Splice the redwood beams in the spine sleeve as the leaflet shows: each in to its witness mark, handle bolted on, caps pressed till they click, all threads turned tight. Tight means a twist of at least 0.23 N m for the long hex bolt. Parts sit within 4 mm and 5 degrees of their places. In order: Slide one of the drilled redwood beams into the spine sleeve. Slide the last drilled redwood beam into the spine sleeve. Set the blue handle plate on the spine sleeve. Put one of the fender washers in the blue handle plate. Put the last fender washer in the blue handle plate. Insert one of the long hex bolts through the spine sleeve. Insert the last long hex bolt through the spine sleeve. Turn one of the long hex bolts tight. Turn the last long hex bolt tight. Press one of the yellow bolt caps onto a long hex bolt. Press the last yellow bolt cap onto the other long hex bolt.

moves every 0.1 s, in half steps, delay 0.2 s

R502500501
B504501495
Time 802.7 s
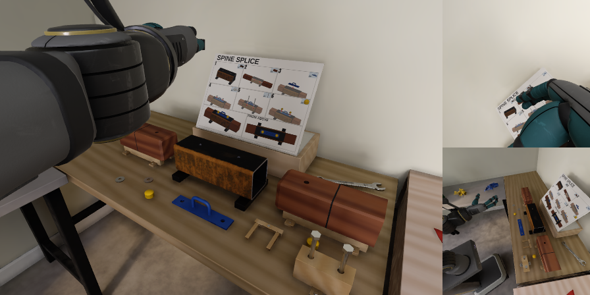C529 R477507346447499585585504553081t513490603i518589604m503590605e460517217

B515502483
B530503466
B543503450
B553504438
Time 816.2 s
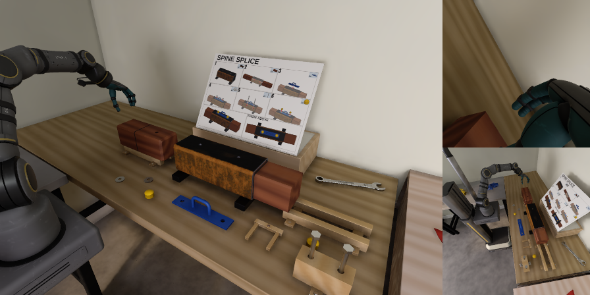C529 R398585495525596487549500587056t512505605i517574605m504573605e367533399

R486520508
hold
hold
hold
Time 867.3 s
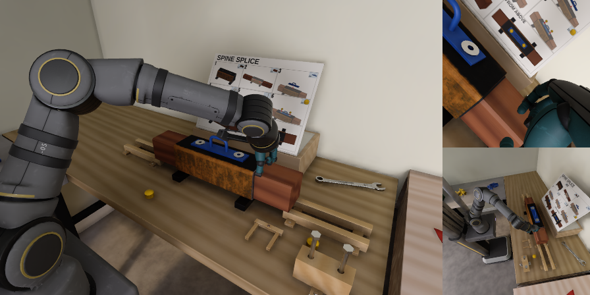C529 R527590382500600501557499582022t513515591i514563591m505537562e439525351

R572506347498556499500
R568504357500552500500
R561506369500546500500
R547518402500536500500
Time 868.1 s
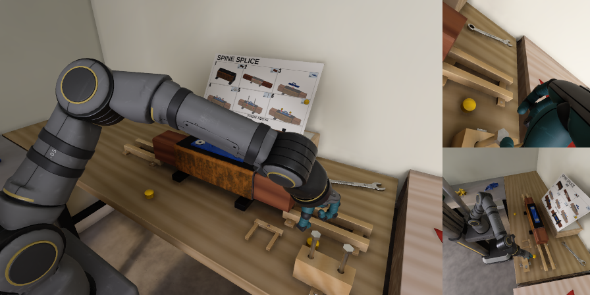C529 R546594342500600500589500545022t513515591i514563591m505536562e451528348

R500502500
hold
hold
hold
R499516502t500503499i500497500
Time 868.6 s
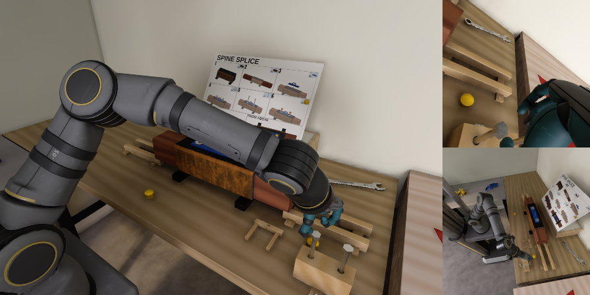C529 R547596341500600500590500544022t513515591i514563591m505536562e452529348

R499530502i500498500
R497538501t500505499i500496499m500500498
R500534500498498499500t501502500i500499500m499500500
R499522502t500501500i500498500m500500499
R500512500m500500501
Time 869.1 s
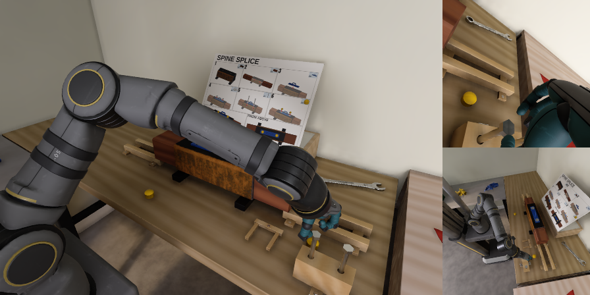C529 R546599341500600500590500544018t513518590i514561591m505537562e452530348

hold
Rt500503499i500496499m500500498
Rt501500500i500500501m500500501
Ri500501500m500500501
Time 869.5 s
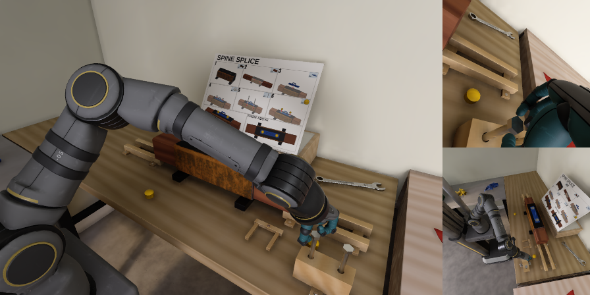C529 R546602341500600500590500544016t513519590i514558591m505537562e453530348

Rt501504501i501496501
hold
Ri500495500
Rt500503500i500495500
Ri500495500
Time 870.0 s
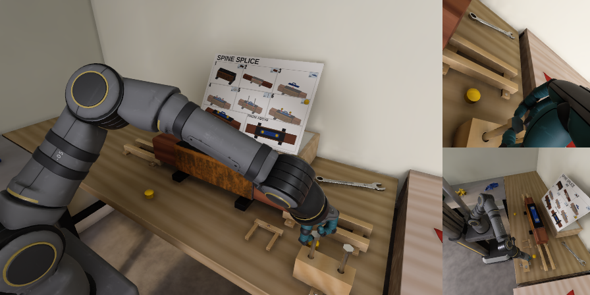C529 R546602341500600500590500544009t515524591i515554592m505536563e453530348

Rt500502500i501495500
Rt500499499i501499499m500500499
Rt500503498i501497497m500500498
Rt501506497i501494496m500500497
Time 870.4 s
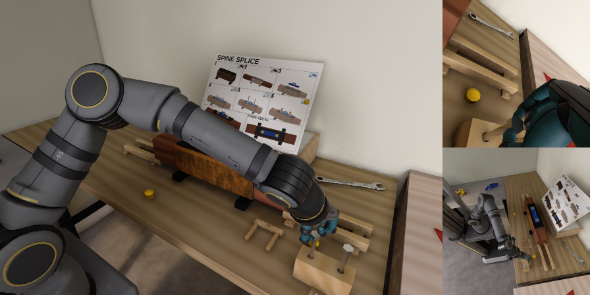C529 R546602341500600500590500544007t514524591i515551592m505536563e453530348

Rt501507497
Rt501507497i501493497m500500497
hold
Rm500500497
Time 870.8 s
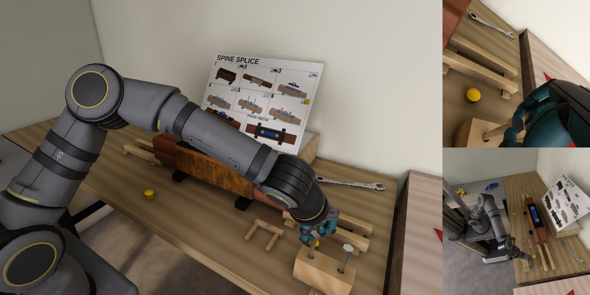C529 R546602341500600500590500544006t515525590i515550591m505537560e453530348

Ri501493497
Rm500500497
hold
R500494500
R500476500m500500498
R500452500
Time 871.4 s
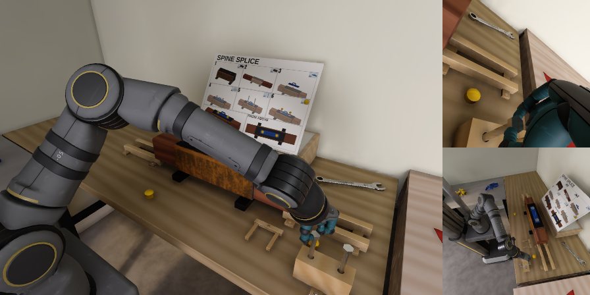C529 R546602341500600500590500544005t515526590i515550591m505537555e453530348

R500430500
R500418500
R500412500m500501499
R500408500
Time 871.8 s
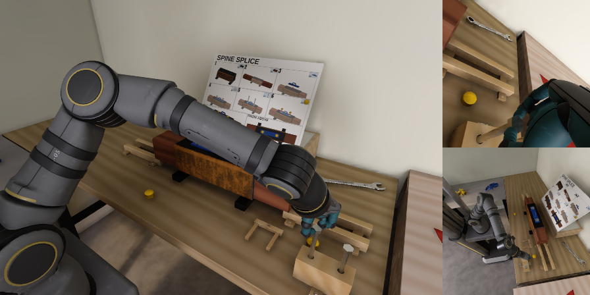C529 R546596341500600500590500545005t515526590i515550591m505537554e451529348

R502398501
R502390501
R502392501
R500402500
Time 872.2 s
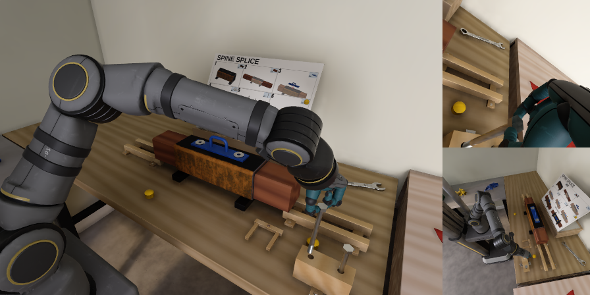C529 R546580341500600500590500544006t515526590i515550591m505538553e448526346

R500434500
R500464500
hold
hold
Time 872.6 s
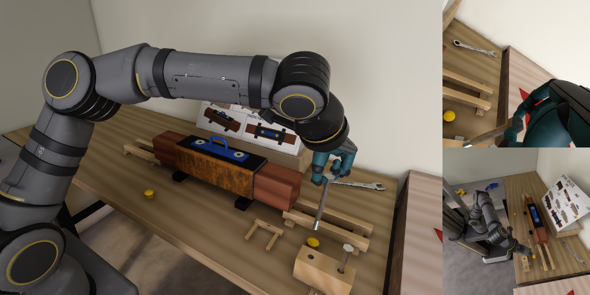C529 R546566341500600500590500545006t515526590i515550591m505538553e448525345

hold
hold
B502503500
B506511500
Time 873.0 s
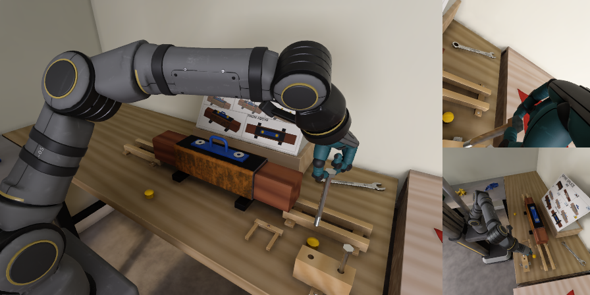C529 R546564341500600500590500544006t515526590i515550591m505538553e448525345

B513523500
B519535500
B525545500
B529552500
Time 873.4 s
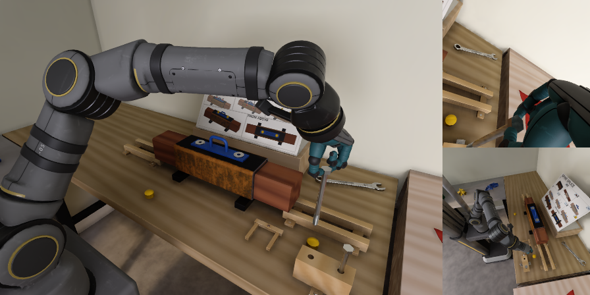C529 R544564344500600500590500544006t515526590i515550591m505538553e446525349

B531556500
B531556500
B530553500
B527548500
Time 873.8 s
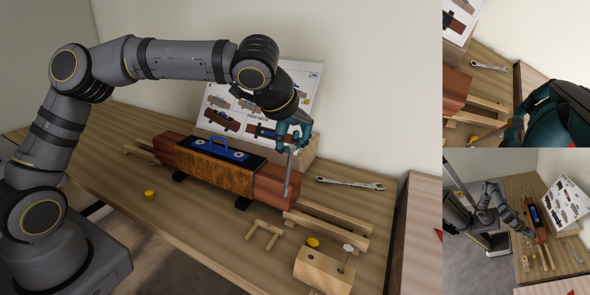C529 R533564366500600500590500545006t515526590i515550591m505538553e435525370

B522540500
B516530500
B510518500
hold
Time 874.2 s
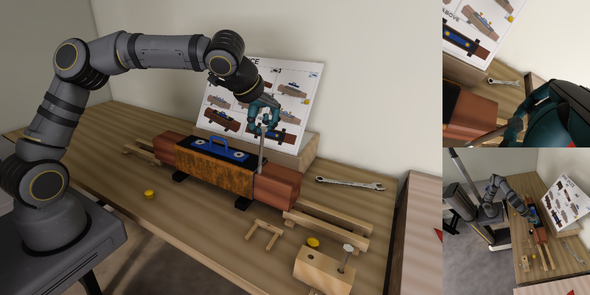C529 R523564388500600499590500544006t515526590i515550591m505538553e425525391

hold
hold
hold
hold
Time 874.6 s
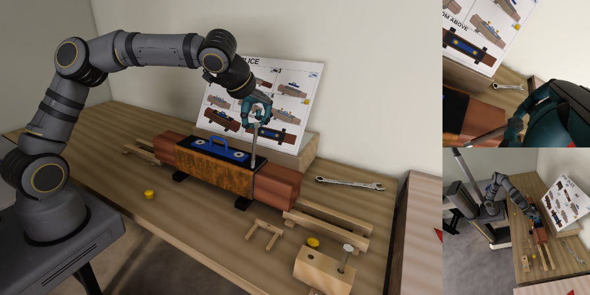C529 R520564392500600500590500544006t515526590i515550591m505538553e422525396

R496498511500488500500
R494498521500476500500
R489498534500460500500
R485498546500448500500
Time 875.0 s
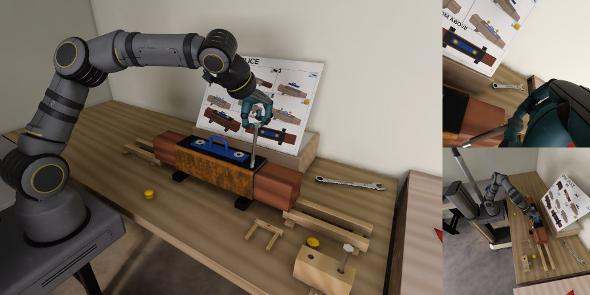C529 R520564392500600500589500545006t515526590i515550591m505538553e422525395

R482498553500440500500
R481498557500434500500
R480498559502432501500
R480498559502432501500
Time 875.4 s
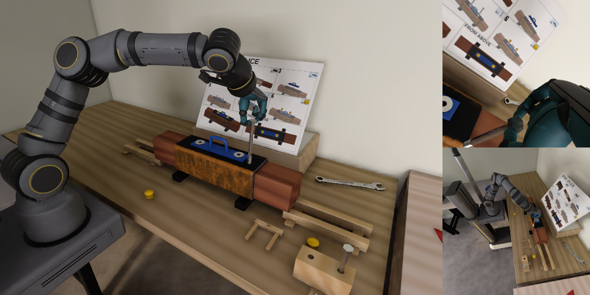C529 R518564398500600499575500566006t515526590i515550591m505538553e424525393

R480498559501432503500
R479498556500432500500
R480500554500436500500
R482502549500442500500
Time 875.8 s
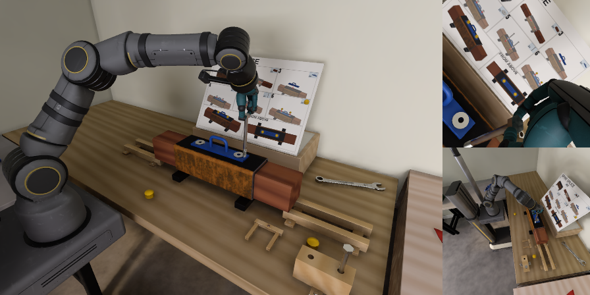C529 R515564408500600500545500589006t515526590i515550591m505538553e429527392

R489512536502456501500
R491520524501472503500
R495520513
R497512507500494500500
